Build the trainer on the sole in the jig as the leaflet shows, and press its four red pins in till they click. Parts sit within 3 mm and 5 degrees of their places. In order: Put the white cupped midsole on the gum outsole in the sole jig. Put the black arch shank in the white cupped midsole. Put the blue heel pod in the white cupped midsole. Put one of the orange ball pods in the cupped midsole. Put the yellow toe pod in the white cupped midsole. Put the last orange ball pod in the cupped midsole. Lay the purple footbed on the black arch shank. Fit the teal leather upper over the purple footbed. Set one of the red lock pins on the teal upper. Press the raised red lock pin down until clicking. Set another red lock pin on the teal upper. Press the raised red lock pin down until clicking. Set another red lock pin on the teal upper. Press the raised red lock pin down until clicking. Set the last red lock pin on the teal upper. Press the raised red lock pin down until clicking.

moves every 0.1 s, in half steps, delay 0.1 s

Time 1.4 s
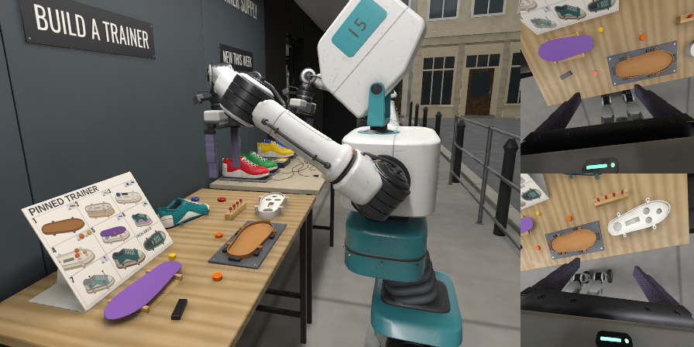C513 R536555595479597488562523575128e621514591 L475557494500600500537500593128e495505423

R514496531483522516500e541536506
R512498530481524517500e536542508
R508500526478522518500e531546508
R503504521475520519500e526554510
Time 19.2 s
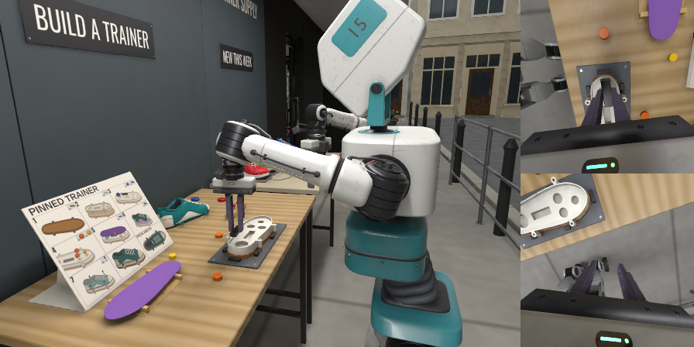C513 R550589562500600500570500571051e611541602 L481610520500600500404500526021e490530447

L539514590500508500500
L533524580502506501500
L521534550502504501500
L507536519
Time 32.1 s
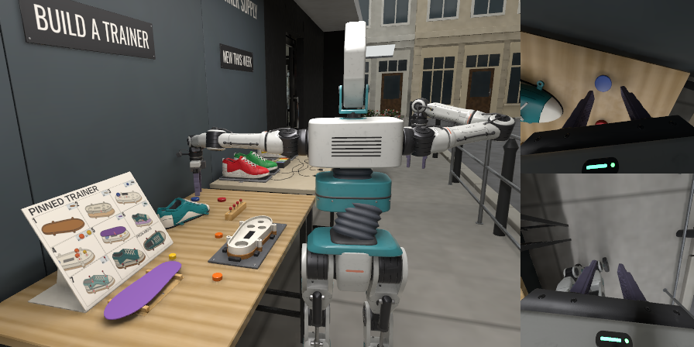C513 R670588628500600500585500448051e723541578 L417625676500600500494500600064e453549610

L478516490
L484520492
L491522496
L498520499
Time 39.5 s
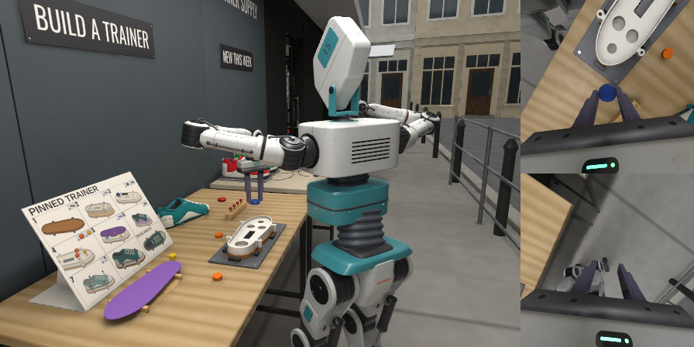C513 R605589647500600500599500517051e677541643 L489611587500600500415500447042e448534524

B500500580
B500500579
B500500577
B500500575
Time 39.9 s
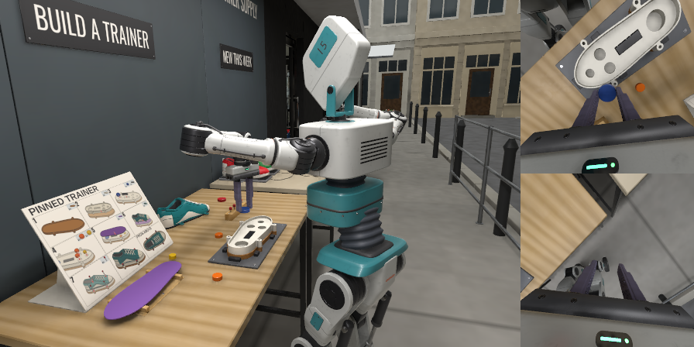C513 R579589649500600500592500540051e650541664 L481611562500600500431500427042e457534492

B500500572
B500500568
B500500563
B500500558
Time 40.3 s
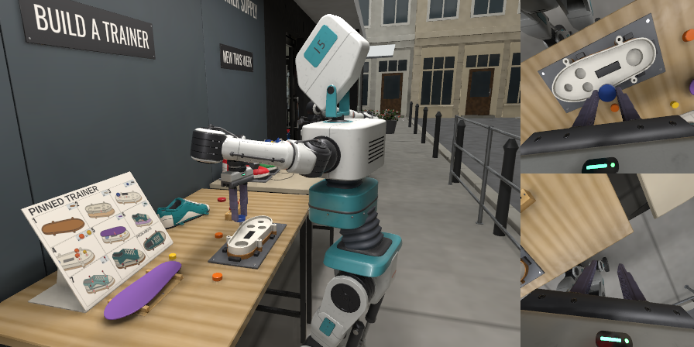C513 R556589646500600500581500559051e622541676 L479611540500600500448500414042e471534466

B500500553
B500500547
L499500502 B500500541
B500500534
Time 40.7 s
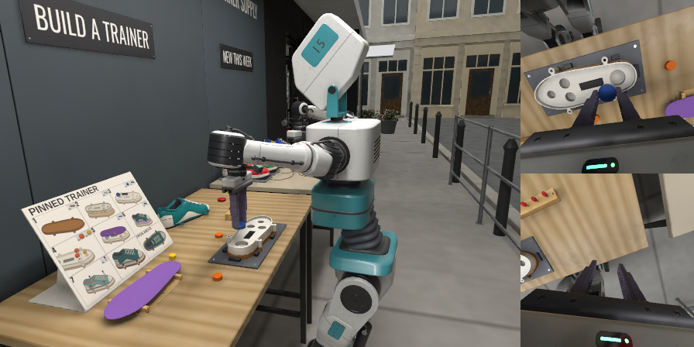C513 R541588641500600500571500570051e602541680 L481611525500600500462500408042e483534451

B500500527
R501500503 B500500520
B500500513
R502500501 L501500503 B500500506
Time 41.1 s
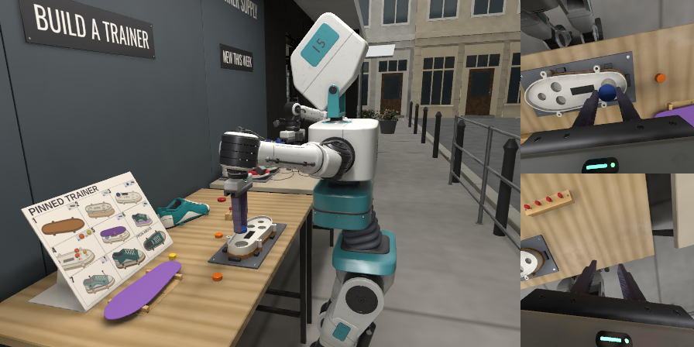C513 R535588638500600500566500575051e593541681 L482611519500600500468500405042e490534445

hold
hold
hold
hold
L502514496500498500500
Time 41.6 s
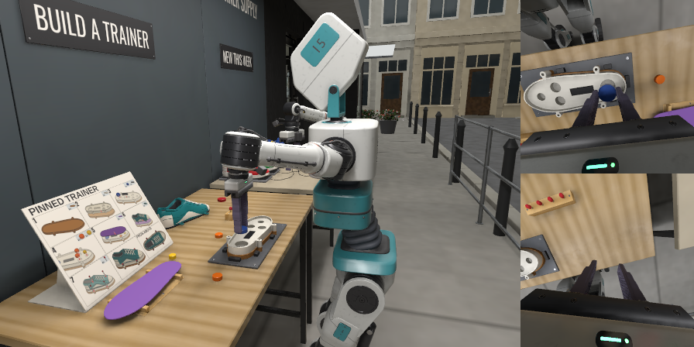C513 R535588638500600500566500575051e593541681 L482611519500600500468500405042e489534445

L503526493
L502530492500498500500
L502528496
L500516500
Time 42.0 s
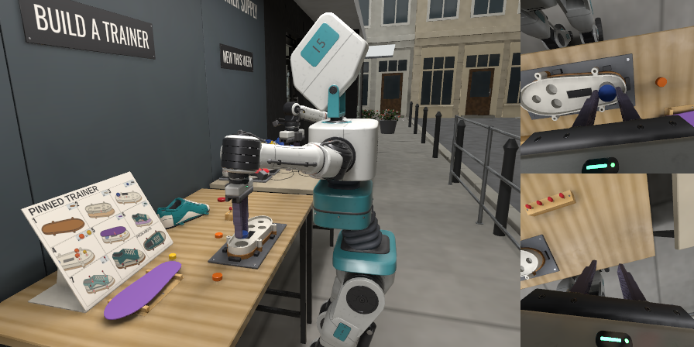C513 R535588638500600500566500575051e593541681 L482617517500600500470500405042e489537444

hold
L500500500
hold
L500502500
L498512504
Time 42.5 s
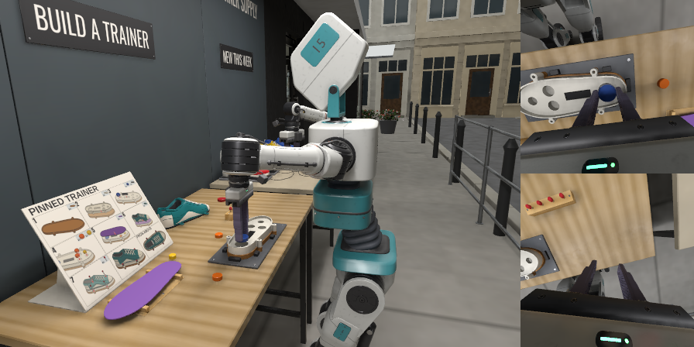C513 R535588638500600500566500575051e593541681 L482618517500600500470500405042e489537444

L495522506500502500500
L496524505
L499522502502500501500
L500512500
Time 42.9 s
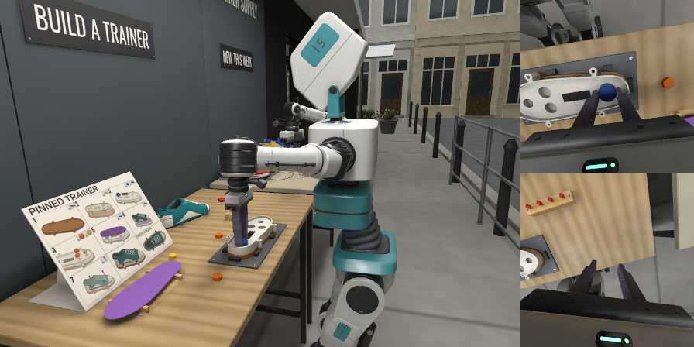C513 R535589638500600500566500575051e593541681 L482623519500600500469500405042e488539446

L501504498
hold
hold
L500500500500500500510
L500500500500500500507
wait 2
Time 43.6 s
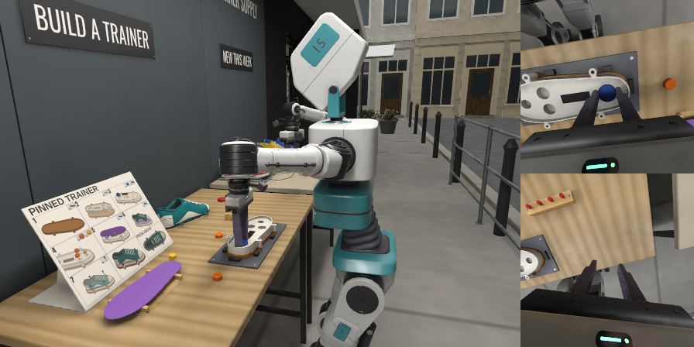C513 R535588638500600500566500575051e593541681 L482624518500600500469500405042e488539445

hold
hold
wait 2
L498478499
L497456492
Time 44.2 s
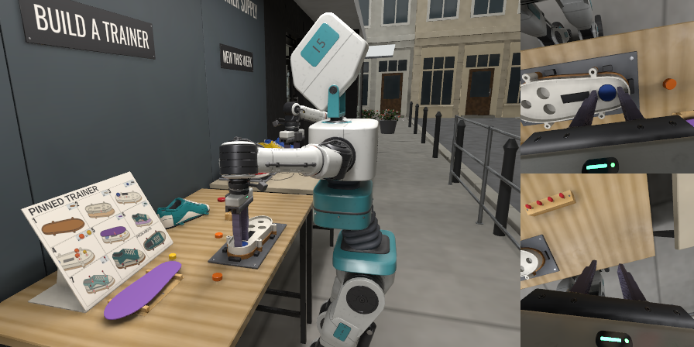C513 R535588638500600500566500575051e593541681 L482623518500600500469500405049e488539445

L486450464
L474458434
L465476415e560512435
L462494404e565520438
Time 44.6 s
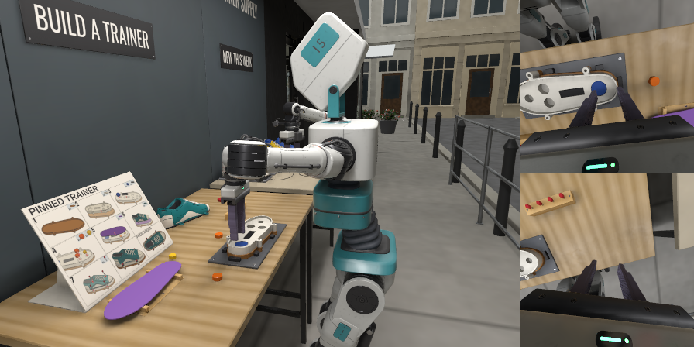C513 R535588638500600500566500575051e593541681 L478613508500600501469501405049e499539433

L460510403
L463520407
L467534416
L474548430
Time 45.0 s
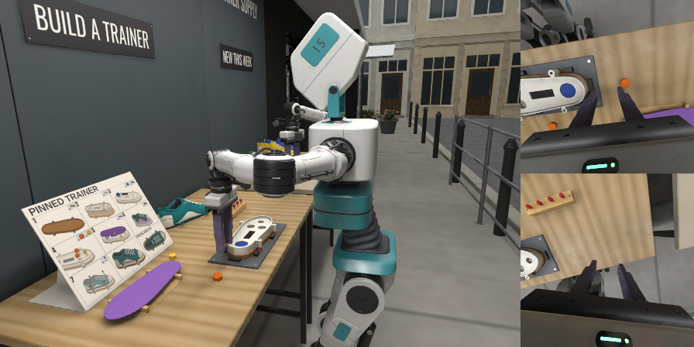C513 R535588638500600500566500575051e593541681 L469616487500600501469501405049e512546423

L482548458
L493540486497500501500
L499522497
L499506502
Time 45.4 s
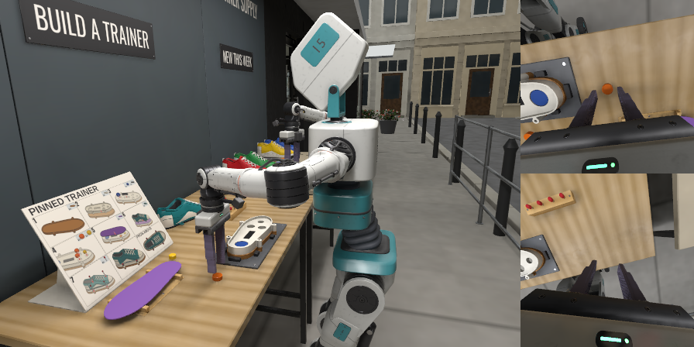C513 R535588638500600500566500575051e593541681 L466626479500600500469500405049e513548422

hold
hold
L500512500
L500522500
